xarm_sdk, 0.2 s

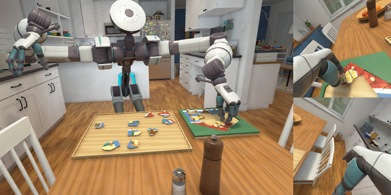R 519 -537 313, 0 0 -100, 82 -57 0, 119, tips 21 -14 152, 30 130 154, 6 130 155. L 838 295 49, -1 0 -100, -99 -16 1, 0, tips 22 -44 153, 24 -71 155, 9 -56 79. Base. Camera 1424 -269 407, -91 28 -31, 30 95 -4
right.set_servo_cartesian([519.1, -537.0, 312.7, -180.0, -0.2, 55.3])
right.set_gripper_position(850)
right.move_thumb(21.3, -13.6, 151.9)
right.move_index(29.9, 129.6, 153.6)
right.move_middle(5.8, 130.3, 154.5)
left.set_servo_cartesian([837.7, 295.5, 49.1, 179.5, 0.3, -80.6])
left.set_gripper_position(0)
left.move_thumb(21.6, -44.1, 153.4)
left.move_index(24.2, -71.4, 155.1)
left.move_middle(8.9, -56.0, 78.8)
base.move(0.0, 0.0, 0.0)

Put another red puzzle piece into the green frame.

right.set_servo_cartesian([519.2, -537.2, 312.6, -180.0, -0.2, 55.3])
right.move_thumb(21.2, -13.5, 151.9)
left.set_servo_cartesian([838.6, 295.0, 44.1, 179.5, 0.3, -80.6])
left.set_gripper_position(2)
left.move_thumb(23.0, -53.1, 150.5)
left.move_index(26.1, -62.3, 152.3)
left.move_middle(8.8, -56.2, 78.9)
base.move(0.2, 0.1, 0.0)
